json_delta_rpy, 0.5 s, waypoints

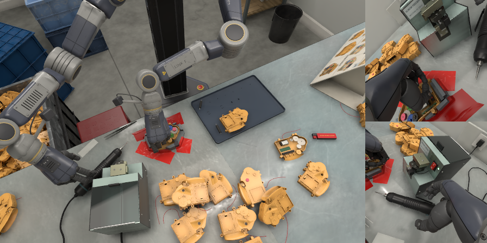R 562 -435 82, -23 20 -95, 85 51 -10, 60, tips 15 10 124, 23 84 125, 6 85 125, -10 40 66, -21 39 60. L 526 -205 18, 4 -5 -100, -100 6 -4, 0, tips 18 -42 103, 19 -54 108, 7 -45 63, -10 -43 56, -22 -42 51. Base. Camera 883 -178 738, -50 11 -86, 28 96 -4

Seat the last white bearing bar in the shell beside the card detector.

{"right": {"position": {"x": -0.2, "y": 0.1, "z": 0.3}, "thumb": {"thumb_x": 0.2, "thumb_y": 0.2, "thumb_z": 0.0}, "index": {"index_x": 0.5, "index_y": 0.8, "index_z": -0.3}, "middle": {"middle_x": 0.0, "middle_y": 0.2, "middle_z": 0.0}, "ring": {"ring_x": 0.0, "ring_y": 0.0, "ring_z": 0.1}, "little": {"little_x": 0.5, "little_y": 0.3, "little_z": -0.2}}, "left": {"position": {"x": -4.7, "y": 1.1, "z": 11.4}, "rotation": {"roll": 0.6, "pitch": 0.5, "yaw": 1.4}, "thumb": {"thumb_x": 0.0, "thumb_y": 5.0, "thumb_z": 2.1}, "index": {"index_x": 0.0, "index_y": -1.8, "index_z": -1.0}, "middle": {"middle_x": 0.0, "middle_y": 0.0, "middle_z": 5.0}, "ring": {"ring_x": 0.0, "ring_y": 2.0, "ring_z": 7.0}, "little": {"little_x": 1.0, "little_y": 1.0, "little_z": 3.0}}, "base": {"forward": -0.2, "left": 0.0, "turn_left": 0.0}}
